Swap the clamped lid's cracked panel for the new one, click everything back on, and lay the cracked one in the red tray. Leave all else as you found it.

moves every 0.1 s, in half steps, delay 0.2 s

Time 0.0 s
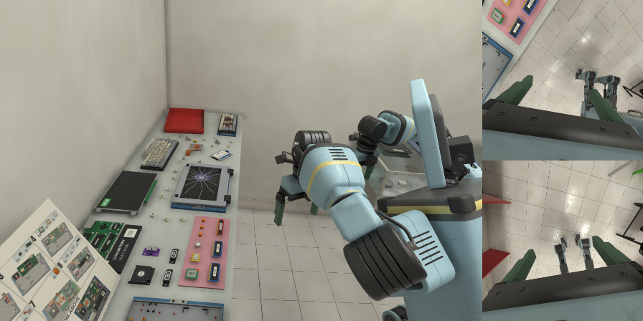C529 R621647496500600500589500546110e692605522 L549630413499600500589500546110e565591340

hold
B501499501
B503498504
B505495508
B508492512
B511490515
B514488519
B516486523
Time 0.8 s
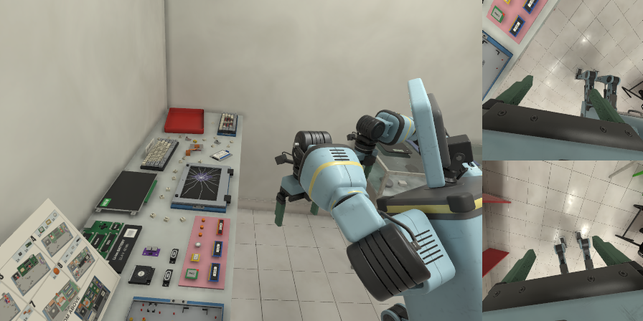C529 R619647498500600500588500548110e689605527 L549630413499600501587500548110e568591340

B518483527
B521481530
B524479534
B526477537
B528476540
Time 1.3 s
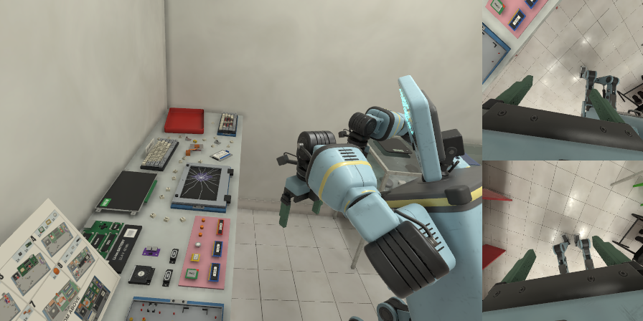C529 R614647504500600500583500556110e681605538 L551630413499600501583500556110e576591342

B531474543
B533472546
B534470549
B536469551
B538468553
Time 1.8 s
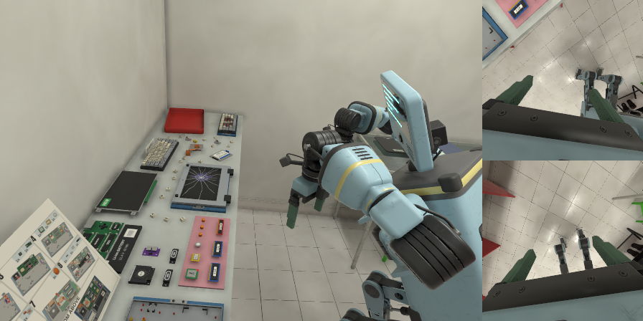C529 R603647514500600500574500568110e664605558 L555630415499600500573500568110e590591348

B540467555
B541466557
B542465559
B543464560
B544463561
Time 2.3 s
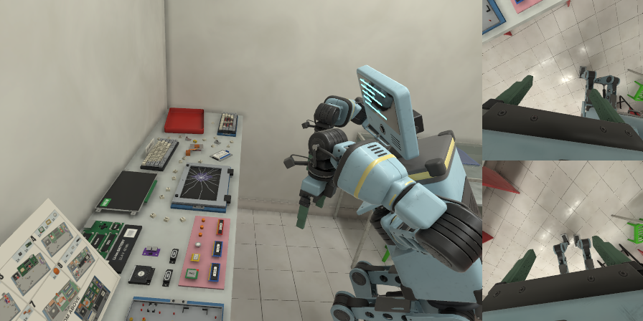C529 R586647524500600500558500581110e637605579 L559630417499600500558500581110e607591359

B544463562
B545463563
B545462563
B545462563
B546462563
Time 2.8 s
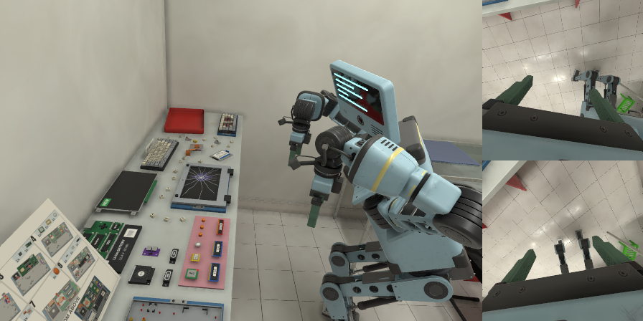C529 R565647531500600500538500592110e602605596 L564630421499600500538500593110e624591375

B546463563
B545463563
B544463562
B543463560
B542464559
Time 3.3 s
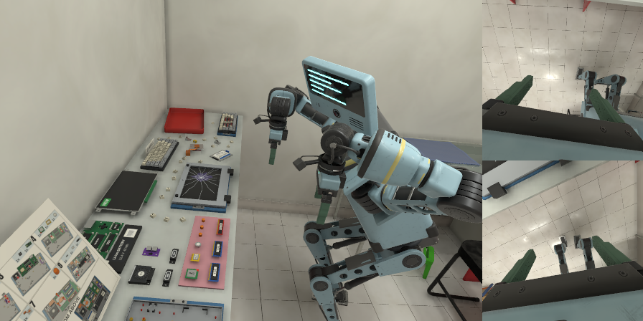C529 R542647533500600500515500599110e563605605 L567630425499600500515500599110e636591395

B541466558
B540467556
B539467554
B537468552
B535470550
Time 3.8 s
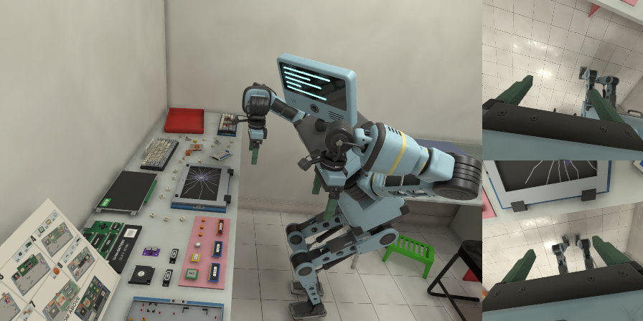C529 R522647529500600500493500600110e526605605 L569630430499600500493500600110e643591416

B533472547
B531473544
B529475541
B527477538
B525478535
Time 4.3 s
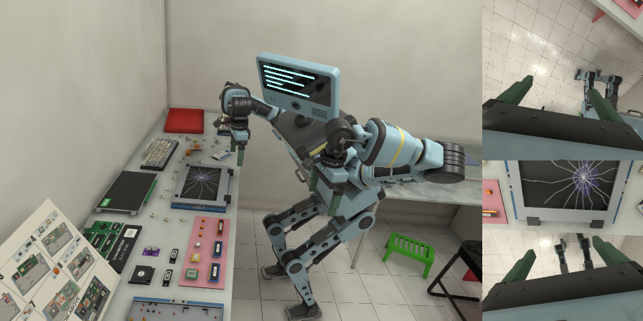C529 R505647523500600500475500597110e496605598 L570630435499600500475500597110e646591435

B522480532
B520482528
B517485524
B514487521
B512489517
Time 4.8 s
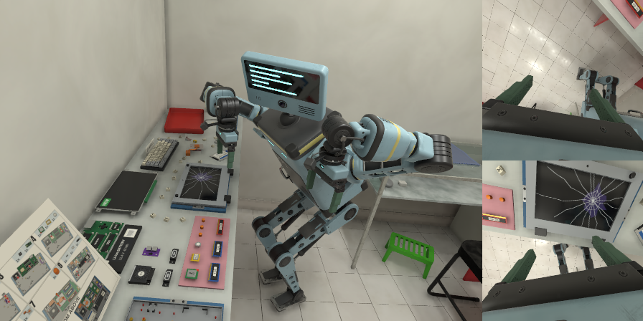C529 R493647517500600500462500592110e473605589 L570630438499600499462500592110e645591449

B509492513
B507494510
B504497506
hold
hold
